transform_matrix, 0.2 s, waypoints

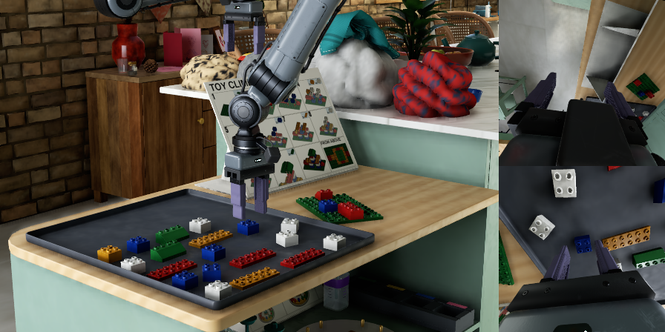R 126 -286 54, 0 0 -100, -99 10 0, 48. L 546 118 326, 0 0 -100, 0 -100 0, 94. Base. Camera -1076 -1389 540, 72 66 -24, 68 -74 0
right matrix: -0.103 -0.995 0.002 0.126 -0.995 0.103 -0.004 -0.286 0.003 -0.002 -1.000 0.054; gripper: 0.048
left matrix: 1.000 0.000 0.000 0.546 0.000 -1.000 0.000 0.118 0.000 0.000 -1.000 0.326; gripper: 0.094
base: 0.000 0.000 0.000

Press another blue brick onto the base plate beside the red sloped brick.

right matrix: -0.102 -0.995 0.002 0.124 -0.995 0.102 -0.003 -0.285 0.003 -0.003 -1.000 0.050
